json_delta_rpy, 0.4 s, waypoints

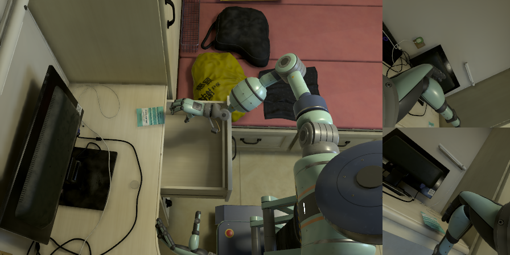R 548 -479 830, 75 -11 -65, 64 -11 76, 67, tips 17 -29 115, 20 51 123, 4 55 125, -11 50 119. L 492 39 1136, 21 -96 17, -98 -20 5, 96, tips 15 12 123, 21 -106 124, 4 -106 125, -13 -107 122. Camera 444 273 2237, 2 -44 -90, -100 -3 0

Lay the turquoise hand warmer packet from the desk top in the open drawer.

{"right": {"position": {"x": 74.2, "y": -4.4, "z": -21.6}, "rotation": {"roll": -0.3, "pitch": -0.2, "yaw": -0.8}, "thumb": {"thumb_x": -0.1, "thumb_y": 0.0, "thumb_z": 0.0}, "index": {"index_x": -0.1, "index_y": 0.2, "index_z": 0.1}, "middle": {"middle_x": 0.0, "middle_y": -0.3, "middle_z": 0.0}, "ring": {"ring_x": 0.0, "ring_y": -0.2, "ring_z": -0.1}}, "left": {"position": {"x": 0.1, "y": 0.0, "z": -0.5}, "rotation": {"roll": 0.0, "pitch": -0.1, "yaw": -0.1}}}
